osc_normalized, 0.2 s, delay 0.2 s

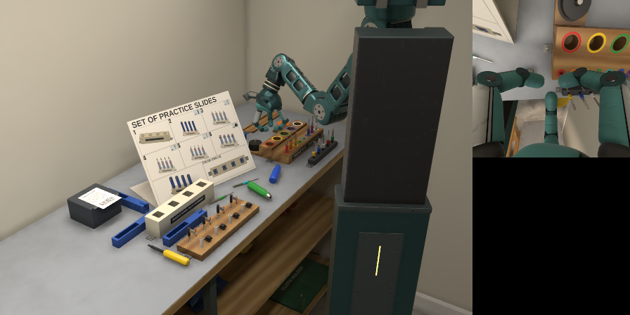R 418 303 136, 9 -8 -99, 55 -83 12, 23, tips 0 -20 137, 17 10 137, -17 10 137. Base. Camera -1316 272 922, 88 8 -46, 8 -100 -2

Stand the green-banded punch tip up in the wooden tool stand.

[-0.267, 0.228, -0.051, 0.136, 0.076, 0.139, 0.69, 0.000, 0.000, 0.000, 0.000, 0.000, 0.000, 0.000, 0.000, 0.000, 0.000, 0.000, 0.000]
